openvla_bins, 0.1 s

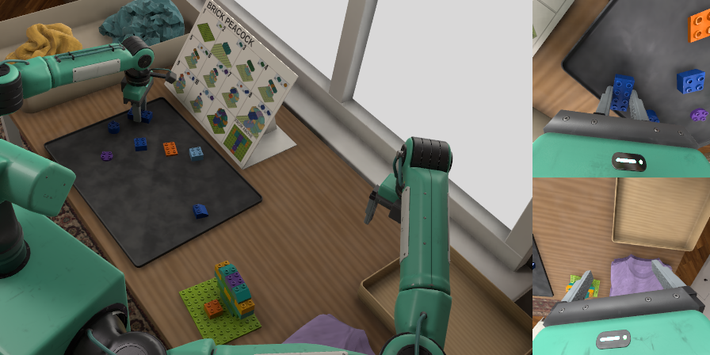R 257 110 1236, -10 68 72, 81 48 -34, 110. L -362 -184 1780, -11 68 72, -22 69 -68, 30. Camera 1225, 10 -68 -73

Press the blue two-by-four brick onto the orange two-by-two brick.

128 128 128 128 128 128 255 131 131 117 128 126 127 1
